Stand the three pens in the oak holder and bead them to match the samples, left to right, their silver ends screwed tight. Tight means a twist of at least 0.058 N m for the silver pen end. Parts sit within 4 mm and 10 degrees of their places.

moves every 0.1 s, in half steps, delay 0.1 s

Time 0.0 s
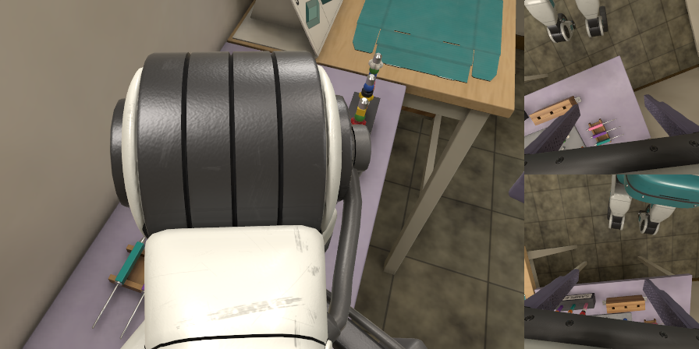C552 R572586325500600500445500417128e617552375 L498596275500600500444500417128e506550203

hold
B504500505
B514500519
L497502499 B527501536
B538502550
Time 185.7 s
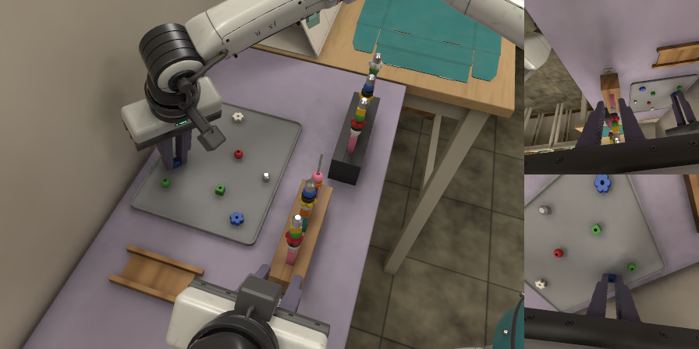C552 R467649371486597522415500447012e544560378 L508626308524571566406500534028e492550194

hold
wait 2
R500484500
R506466498500498500500
R526446488500490500500
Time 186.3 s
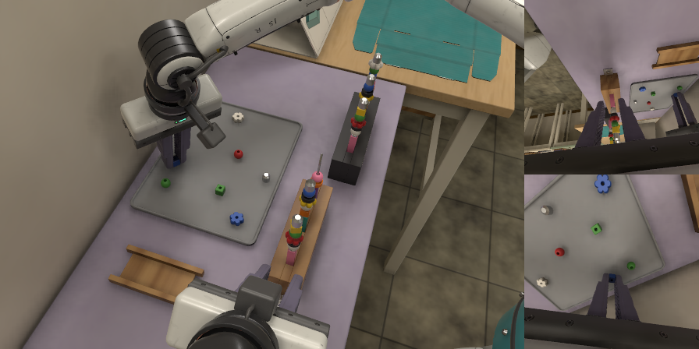C552 R467647371486597522415500447012e544560378 L508626308524571566406501534028e492550194

R550436477499480498500
R568436470498474499500
R577440465497470497500e565462538
R581442464499468496500e566468533
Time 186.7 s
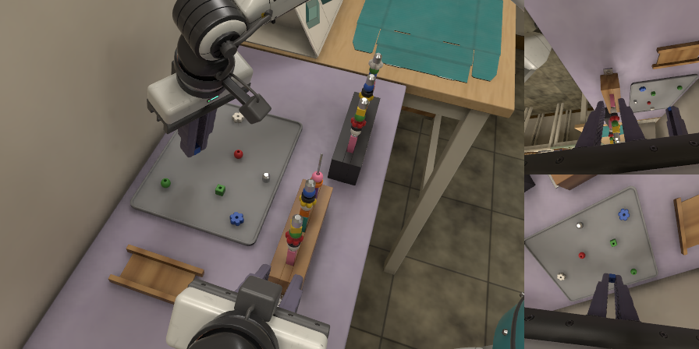C552 R479633366482597519425499434012e554552385 L508626308524571566406501534028e492550194

R583444464499468496500e567476531
R583446464499466496500e566480527
R583444462499464498500
R583444462499466498500
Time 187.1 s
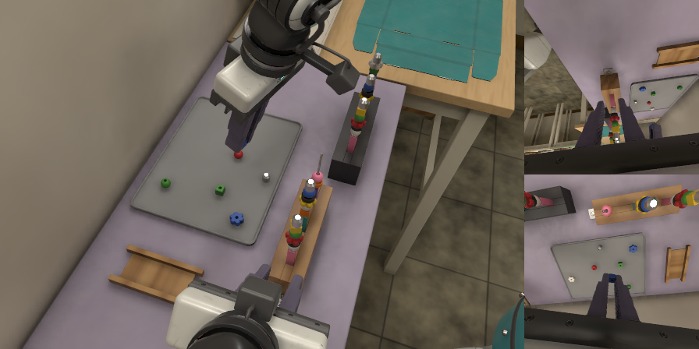C552 R496621358479597514444500417012e569546392 L508626308524571566406501534028e492550193

R583444462499468498500
R581446464500470500500
R576450468502474499500
R557462475501482498500
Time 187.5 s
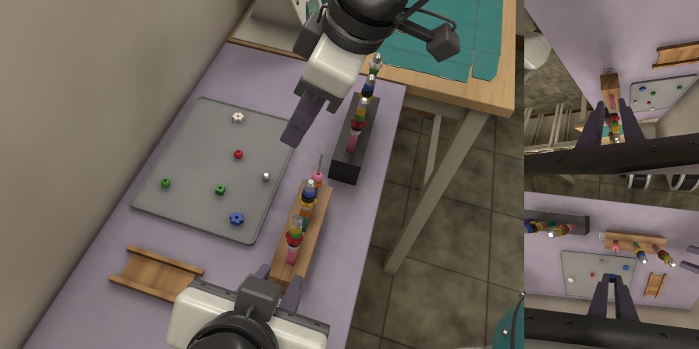C552 R512610351475596509463499407012e584546396 L508626308524571566406501534028e492550193

R537476483499490498500e520490498
R516488491
R505496496
hold
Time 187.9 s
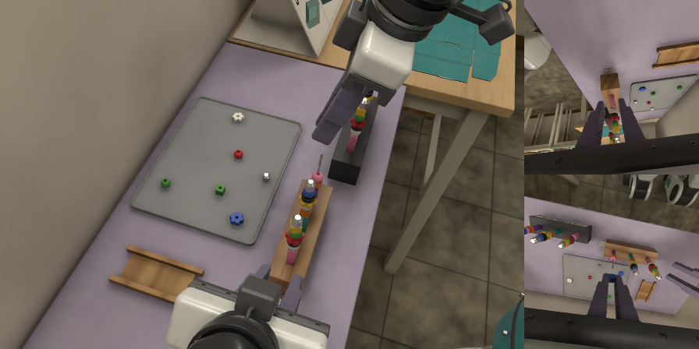C552 R521604347475596507471500404012e589544397 L508626308524571566406500534028e492550193

hold
R500518500
R500536500
R500540500
R500538500
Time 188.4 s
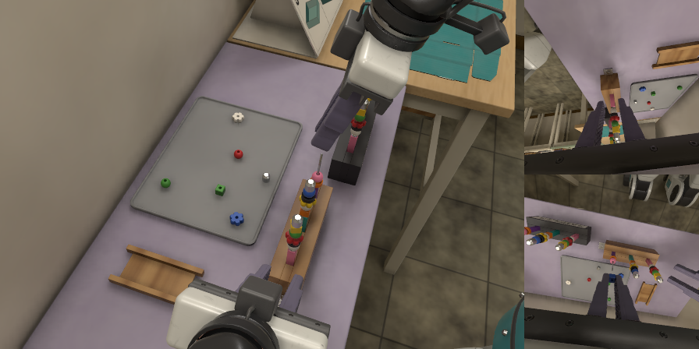C552 R521606347475597507471500404012e589546397 L509626308524571566406500534028e492550194

R500542500
R500546500
R500546500
R500540500
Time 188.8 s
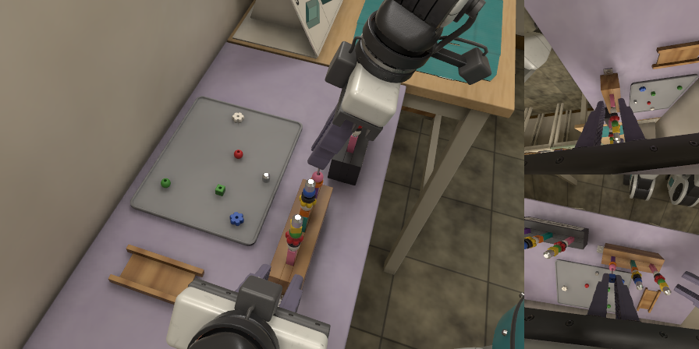C552 R521617347475597507471500404012e588549398 L508626308524571566406500534028e492550194

R502524499
hold
hold
hold
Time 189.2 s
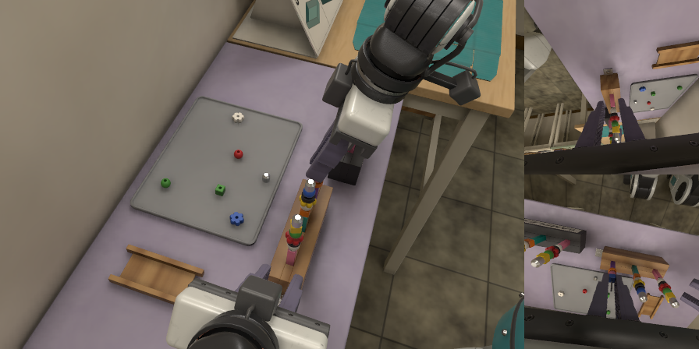C552 R521623347475597507471500404012e587552399 L508626308524571566406500534028e492550194

hold
R498500501500500500514
R498500501500500500509
hold
hold
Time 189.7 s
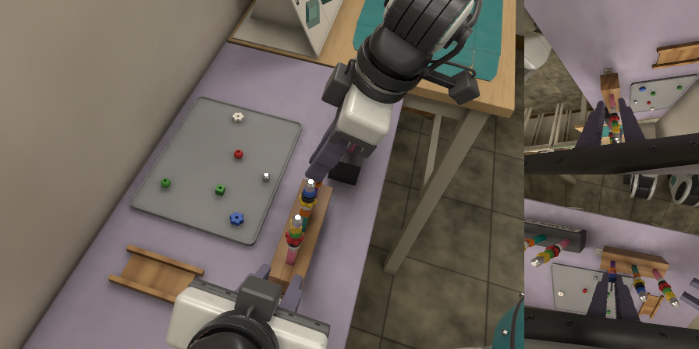C552 R521623347475597507471500404024e587552399 L508626308524571566406500534028e492550194

hold
hold
R498500501
R487500504
R469500509500500500503e481490493
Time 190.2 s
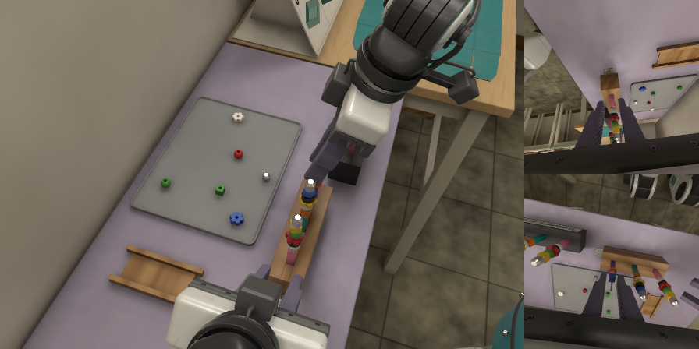C552 R521623347475597507471500404021e587552398 L509626308524571566406500534028e492550194

R442506515499500498500e464488490
R421512521499500496500e447490484
R410524522498502494500e439494482
R409532522498504494500e431500476
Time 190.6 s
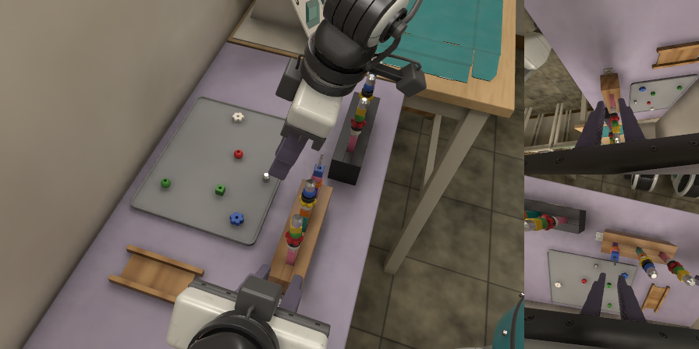C552 R507625351478597507471500404024e579549396 L508626308524571566406500534028e492550194

R410538522498504494500e430504472
R410538520498504494500
R408538520498504494500
R408538520496504495500
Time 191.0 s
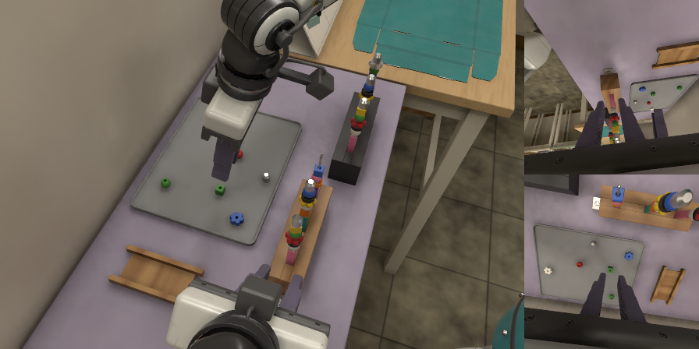C552 R487633355484598506468500405024e563550390 L508626308524571566406500534028e492550194

R412538519496502495500
R418534517499502496500
R437524514499502498500
R461516509
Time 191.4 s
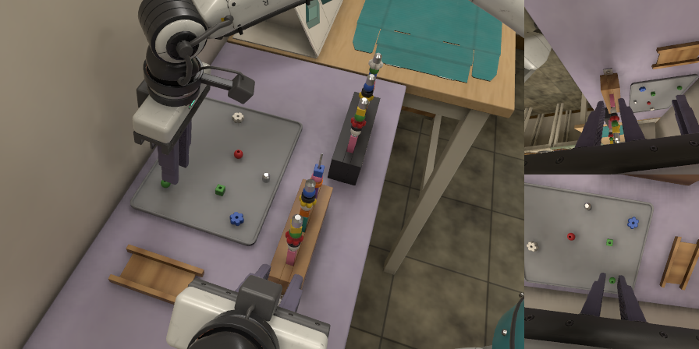C552 R468641359489599504466500406024e547557380 L508626308524571566406500534028e492550194

R481508506
R494502502
hold
hold
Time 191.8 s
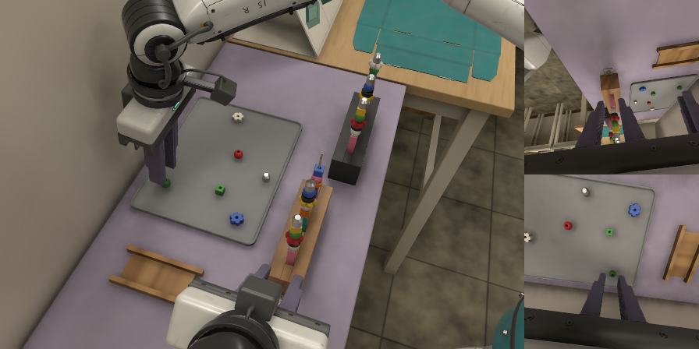C552 R465642360489599504466499406024e543560377 L508626308524571566406500534028e492550194

R498516501
R496530499
R498536499
R500530500
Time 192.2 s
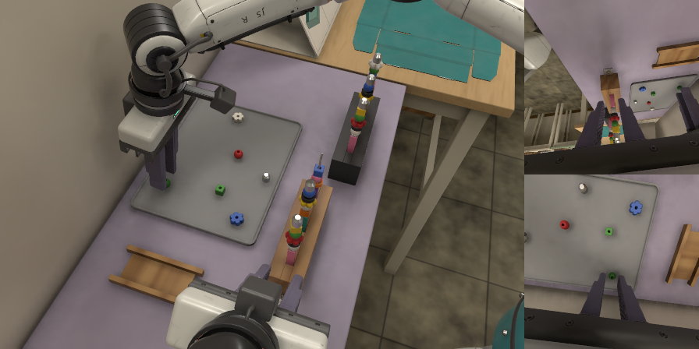C552 R464646360488599504466500406024e543561376 L508626308524571566406501534028e492550194

R500518500
hold
hold
R500498500500500500476
hold
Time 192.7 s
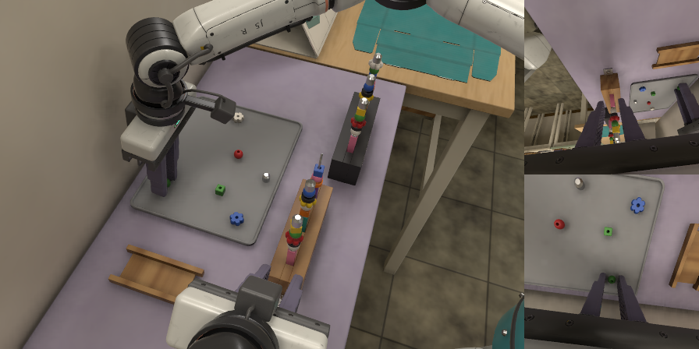C552 R464650360488599504466500406024e542563376 L508626308524571566406500534028e492550193

hold
hold
hold
hold
R502484499
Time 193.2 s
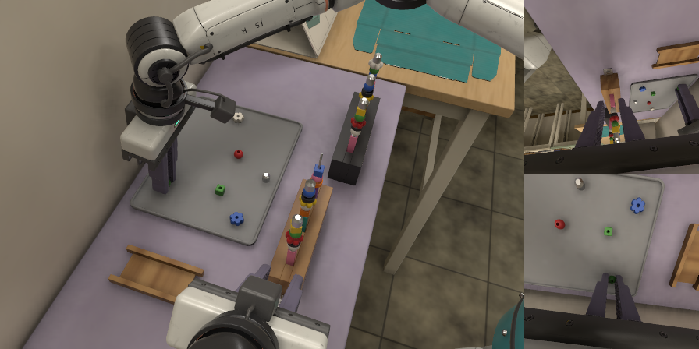C552 R464649360488599504466500406014e542563376 L508626308524571566406500534028e492550193

R506466498
R527448494e521462517
R553438489
R572434483
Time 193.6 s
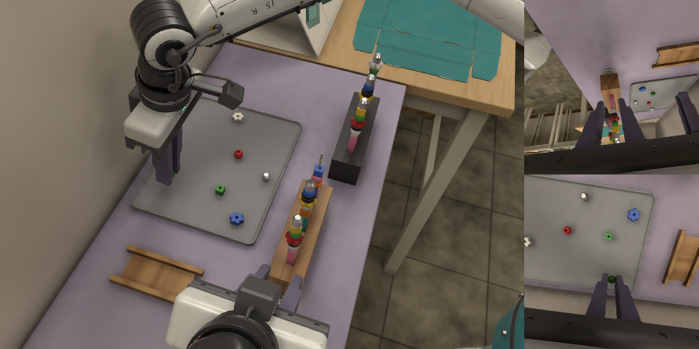C552 R468641359488599504466500406014e545559378 L508626308524571566406501534028e492550193

R582440481
R588444481
R588444481
R588444481
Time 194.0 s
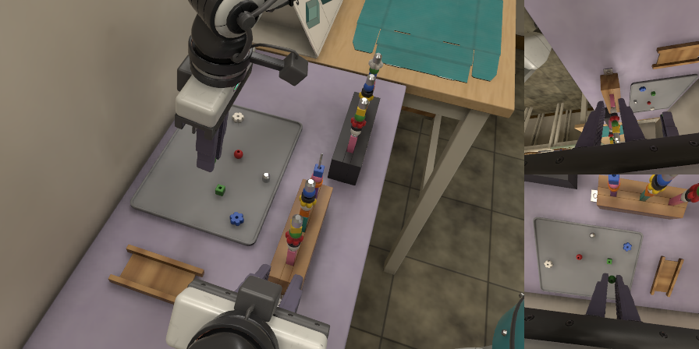C552 R486627355487599504466499406014e558550387 L508626308524571566406501534028e492551193

R588444481e558474521
R588444479e557474517
R588444479
R586446481
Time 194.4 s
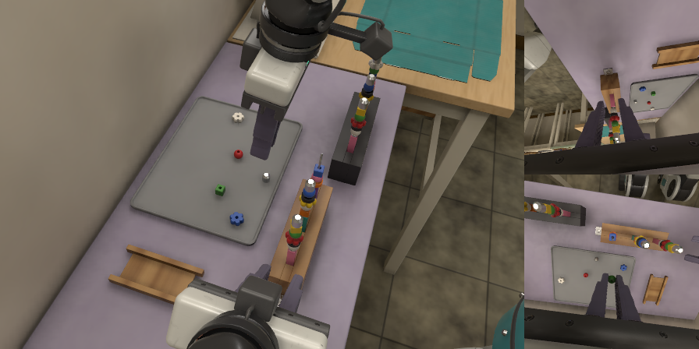C552 R505615350487599504466499406014e572545392 L508626308524571566406501534028e492550193

R580450483
R561462487
R539476491
R517490495
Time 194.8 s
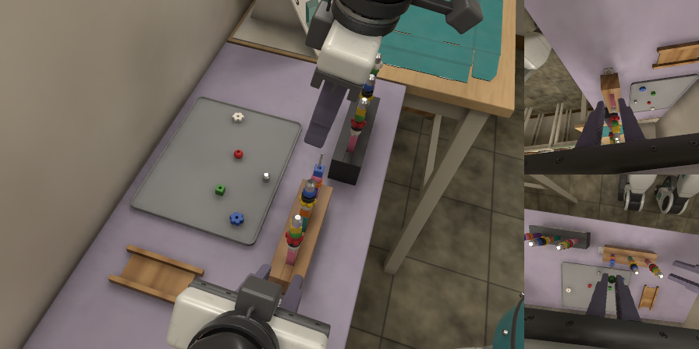C552 R519606347487599504466499406014e583544395 L509626308524571566406501534028e492550193

R506498498
hold
hold
R498514501
R498528501
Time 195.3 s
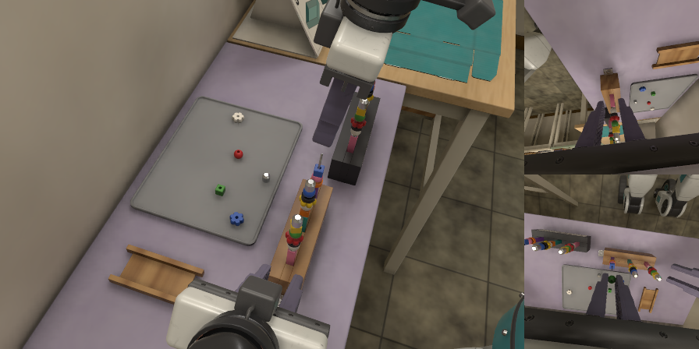C552 R522604347489599504466500406014e584543396 L508626308524571566406500534028e492550194

R500536500e498506501
R500538500
R500534500
R500534500
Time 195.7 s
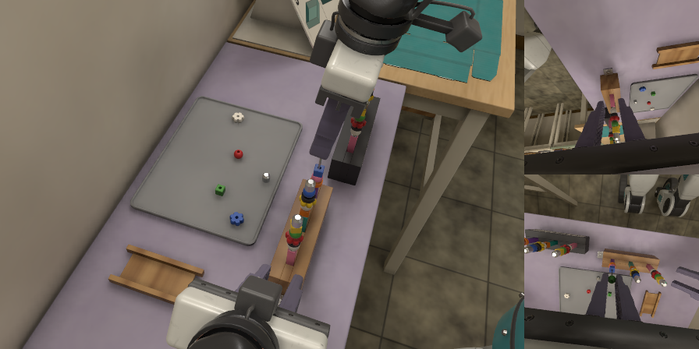C552 R522611347489599504466500406014e583545396 L508626308524571566406500534028e492550194

R500534500
R500532500
R500520500
hold
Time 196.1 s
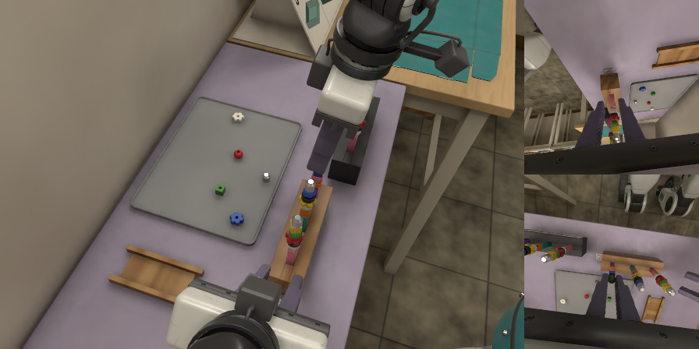C552 R522619347489599504466500406014e583548397 L508626308524571566406500534028e492550194

hold
hold
R500500500500500500514
R500500500500500500510
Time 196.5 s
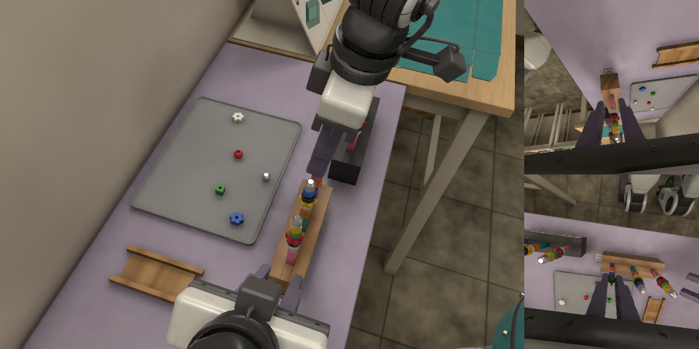C552 R522620347488599504466500406014e583548397 L508626308524571566406500534028e492550194

hold
hold
R498500501
R485500506
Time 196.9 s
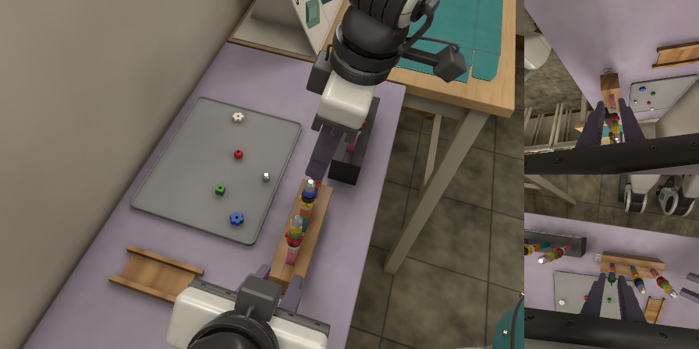C552 R521620347488599504466500406024e583548397 L508626308524571566406500534028e492550194

R468500513500504500506
R452506528498518499500
R442514546496536499500e479498493
R453524559494552500500
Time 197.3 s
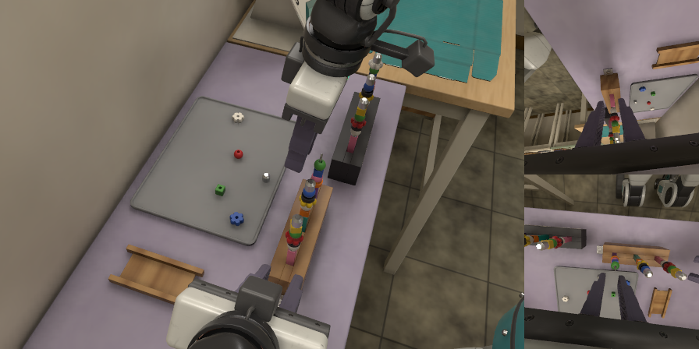C552 R513621351490599503457499410027e580549396 L508626308524571566406500534028e492550194

R468526563494562500500
R476528563493564498500
R478528560495564497500
R477528559496566499500
